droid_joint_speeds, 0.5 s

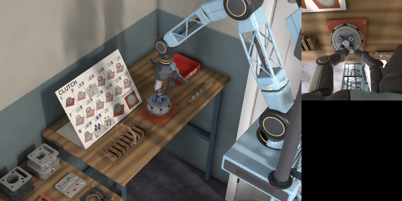R joints -2 23 -1 116 1 41 94, 633 13 121, 0 0 -100, -6 -100 0, 14, tips 0 -20 176, 30 124 157, 0 18 178, -30 122 159. Torso joints 487. Base. Camera -359 1367 1486, 48 -60 -65, -78 -63 1

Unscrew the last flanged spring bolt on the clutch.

[-0.33, 0.02, -0.40, 0.01, 0.26, 0.00, 1.42, 0.91, 0.000, 0.000, 0.000, 0.000, 0.000, 0.000, 0.000, 0.000, 0.000, 0.000, 0.000, 0.000, 0.000, 0.000, 0.000, 0.000]
